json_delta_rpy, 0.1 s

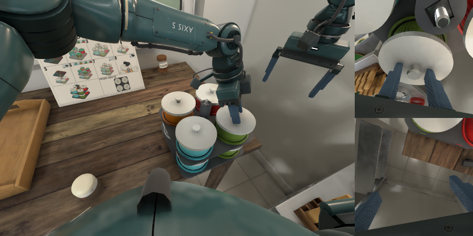R 419 -360 247, 0 0 -100, 70 71 0, 110. L 381 -215 181, -20 -37 -91, 87 -49 0, 36. Base. Camera 108 -9 486, 67 -7 -74, -11 -99 0

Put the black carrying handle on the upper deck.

{"left": {"position": {"x": -0.1, "y": -0.3, "z": 5.8}}}
